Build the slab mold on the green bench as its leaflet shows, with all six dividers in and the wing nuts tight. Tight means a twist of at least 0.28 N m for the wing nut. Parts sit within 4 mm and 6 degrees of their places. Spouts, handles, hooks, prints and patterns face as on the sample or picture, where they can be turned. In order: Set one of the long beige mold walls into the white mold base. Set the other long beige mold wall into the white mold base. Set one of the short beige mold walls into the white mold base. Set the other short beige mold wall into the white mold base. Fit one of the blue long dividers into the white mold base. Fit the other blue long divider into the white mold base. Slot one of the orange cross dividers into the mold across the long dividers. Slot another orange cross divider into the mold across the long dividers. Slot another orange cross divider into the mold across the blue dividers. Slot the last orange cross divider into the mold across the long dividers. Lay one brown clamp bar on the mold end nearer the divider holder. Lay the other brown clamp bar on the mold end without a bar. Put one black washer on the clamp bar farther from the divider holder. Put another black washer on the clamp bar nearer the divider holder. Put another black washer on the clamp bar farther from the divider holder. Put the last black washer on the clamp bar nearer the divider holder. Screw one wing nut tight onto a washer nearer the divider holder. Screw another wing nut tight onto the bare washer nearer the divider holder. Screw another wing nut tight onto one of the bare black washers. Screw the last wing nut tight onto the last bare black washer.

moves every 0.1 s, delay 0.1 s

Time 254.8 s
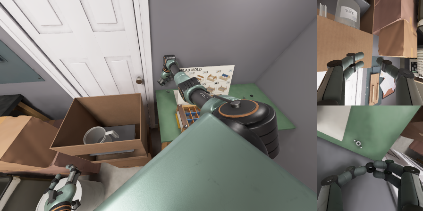C553 R511655422489599511419497441013t500484629i512515631m488513630e538591339 L399633257443542570423502436028t500523645i512478646m488478646e481612152

R500477499e499478500 L500478498e500479500
R500479498e499479500 L500480498e500479500
R500479498e499479500 L500480499e500479501
R500478498e499479500 L500479499e500479501
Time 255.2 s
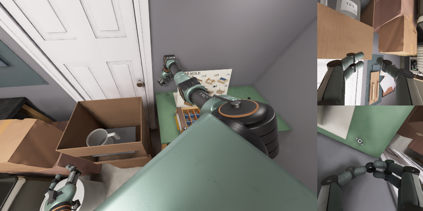C553 R511655422489599511419497441013t500484629i512515631m488513630e538591339 L399633257443542570423502436028t500523645i512478646m488478646e481612152

R500477499e499478500 L500478499e499479501
R501477499e500478500 L500478499e499479500
R501477498e500479500 L500479498e499479500
R500478498e499478500 L500479498e500479501
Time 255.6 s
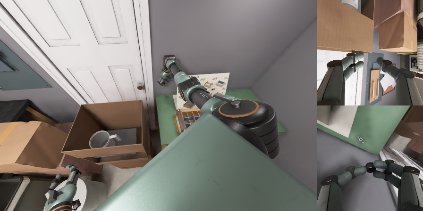C553 R511655422489599511419497441013t500484629i512515631m488513630e538591339 L399633257443542570423502436028t500523645i512478646m488478646e481612152

R500483498t500503499i500495497e497477500 L500484498e500479501
R500489499e497483501 L500490499e500485501
Re498492500 L500496499e500494501
hold
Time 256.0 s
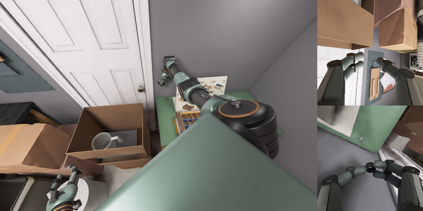C553 R512657422489599511419497441013t500484629i512515630m488513630e537590339 L399635257443542570423502436028t500523645i512478646m488478646e481611153

hold
hold
hold
R504500488
R508502476
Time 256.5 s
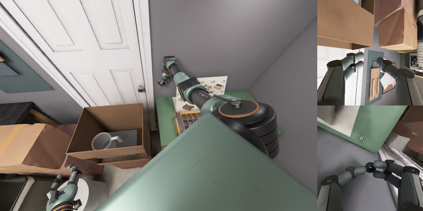C553 R511657422489599511419497441013t500484629i512514630m488513630e537590339 L399635257443542570423502436028t500523645i512478646m488478646e481611152

R514506464
R516506458
R518508452
R518508449
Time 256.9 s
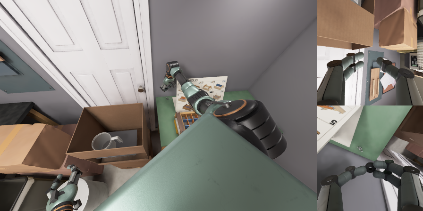C553 R517660408489599511419498441013t500484629i512514630m488513630e551603329 L399635257443542570423502436028t500523645i512478646m488478646e481611152

R519509447
R519509448
R522512451
R526516453500499500500
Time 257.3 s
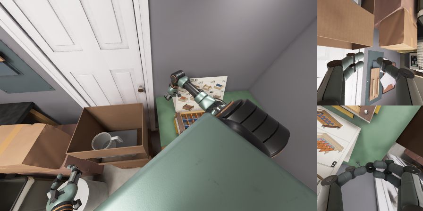C553 R525664387489599512419498441013t500484629i512514630m488513630e573608316 L399635257443542570423502436028t500523645i512478646m488478646e481611153

R529518459
R531520464
R525519474
R516518484
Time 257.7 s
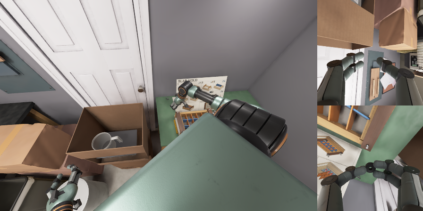C553 R537672371489599512419498441013t500484629i512514630m488513630e593599308 L399635257443542570423502436028t500523645i512478646m488478646e480611153

R506511494
R501505498
hold
hold
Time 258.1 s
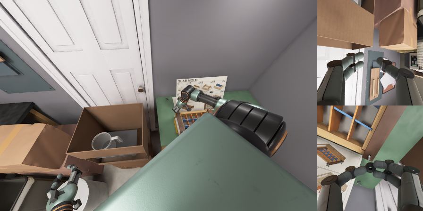C553 R539677369489599511419498441013t500484629i512514630m488513630e597597305 L399635257443542570423502436028t500523645i512478646m488478646e480611153

R502504499497500498500
R503510498495500496500
R502513498496500497500
R500511498498500498500
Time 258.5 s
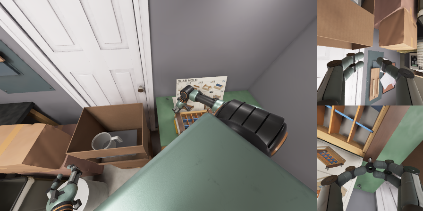C553 R540679369492599507419497441013t500484629i512514630m488513630e594601305 L399635257443542570423502436028t500523645i512478646m488478646e480611153

R500506499
hold
hold
hold
R500500499
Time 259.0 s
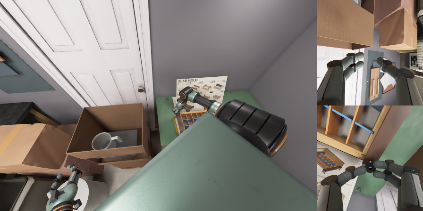C553 R540682368493600506419498441013t500484629i512514630m488513630e591604304 L399635257443542570423502436028t500523645i512478646m488478646e480611153

R500502499
R499504499
R499504499
R499504498
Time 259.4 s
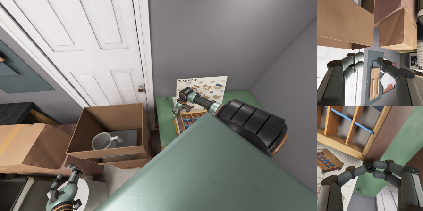C553 R540683368493600506419498441013t500484629i512514630m488513630e591605303 L399635257443542570423502436028t500523645i512478646m488478646e480611153

R500504499
R500504499
R500504499
R500504499
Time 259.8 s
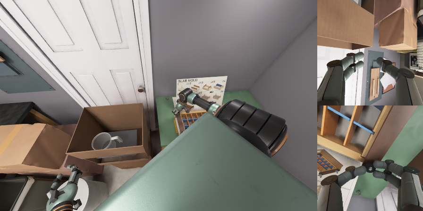C553 R540686368493600506419498441013t500484629i512514630m488513630e589606303 L399635257443542570423502436028t500523645i512478646m488478646e480611153

R500504499
hold
R500500499
hold
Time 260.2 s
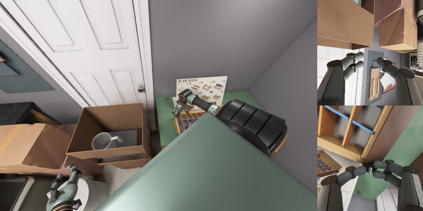C553 R540687368493600506419498441013t500484629i512514630m488513630e588607302 L399635257443542570423502436028t500523645i512478646m488478646e480611153

hold
Rt500502500i500497498m500498499
R500498499t500499500i500499500m500499500
R500497499t500498500i500502500m500502500
R500496499t500497500i500503500m500503500
R499491499t500496500i500505500m500505500
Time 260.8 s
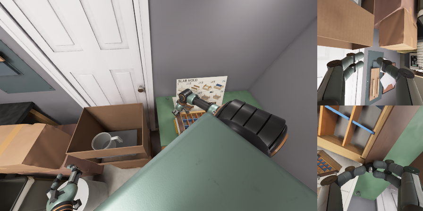C553 R540687368493600506419498441014t500483630i512515630m488513630e588607302 L399635257443542570423502436028t500523645i512478646m488478646e480611153

R499484499t500496500i500505500m500506500
R500477499m500505500
R500474499
R500478499
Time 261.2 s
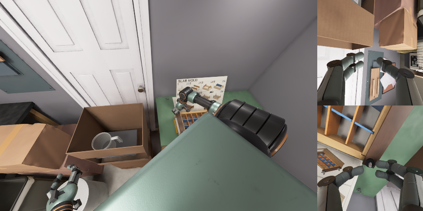C553 R540681368493600506419498441024t500479630i512520630m488519630e592604304 L399635257443542570423502436028t500523645i512478646m488478646e480611153

R499483499
R500491498
Rm500501500
hold
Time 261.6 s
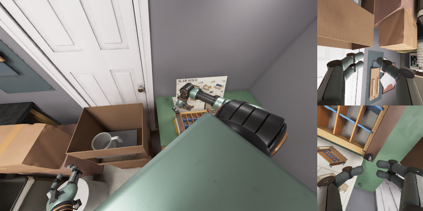C553 R540675368493600506419498441025t500478630i512520630m488520630e595598306 L399635257443542570423502436028t500523645i512478646m488478646e480611153

hold
R499499499
B498496499
B495488498
B490479496
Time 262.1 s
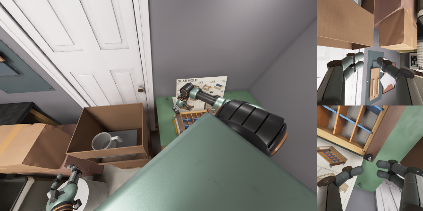C553 R540675368493600506419498441026t500478630i512520630m488521630e596598307 L399635257443542570423502436028t500523645i512478646m488478646e481611153

B486470494
B482462492
B479454491
B476448490
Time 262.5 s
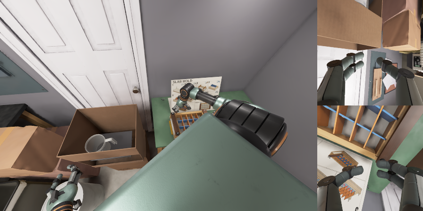C553 R541674368493600506419498441026t500478630i512520630m488521630e597598307 L399635257443542570423502436028t500523645i512478646m488478646e482611153

B474444489
B472440488
B470437487
B469434487
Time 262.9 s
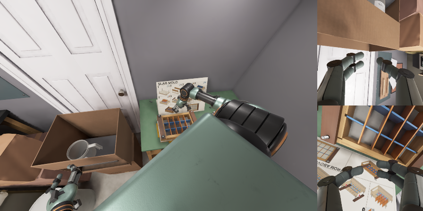C553 R540675368493600506419498441026t500478630i512520630m488521630e596598306 L399635257443542570423502436028t500523645i512478646m488478646e481611153

B469434487
B469433486
B470435487
B472439488
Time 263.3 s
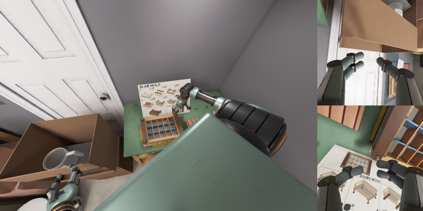C553 R540675368493600506419498441026t500478630i512520630m488521630e596598306 L399635257443542570423502436028t500523645i512478646m488478646e481611153

B473442489
B475447489
B479455491
B482462492
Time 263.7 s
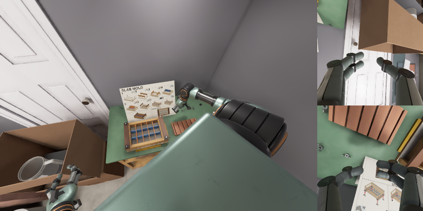C553 R540675368493600506419498441026t500478630i512520630m488521630e594598306 L398635257442542570423501436028t500523645i512478646m488478646e479611152

B486469494
B490477495
B494486497
hold
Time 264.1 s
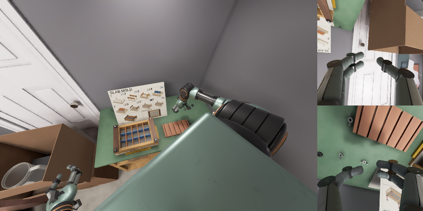C553 R539675368493600506419498441026t500478630i512520630m488521630e594598306 L398635257442542570423502436028t500523645i512478646m488478646e479611152

hold
hold
hold
hold
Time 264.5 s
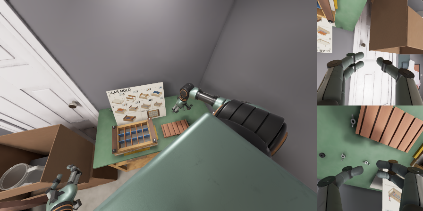C553 R540674368493600506419498441026t500478630i512520630m488521630e595598306 L399635257443542570423502436028t500523645i512478646m488478646e480611153

hold
hold
hold
hold
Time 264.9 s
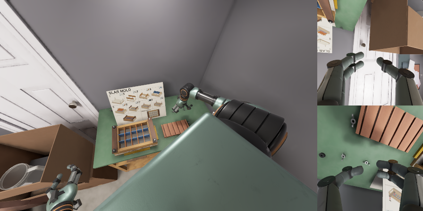C553 R540675368493600506419498441026t500478630i512520630m488521630e595598306 L399635257443542570423502436028t500523645i512478646m488478646e480611153

hold
R499501499 L499502499
R500507499e500508500 L500508499e500508500
R500515499e501516500 L500516499e500517500
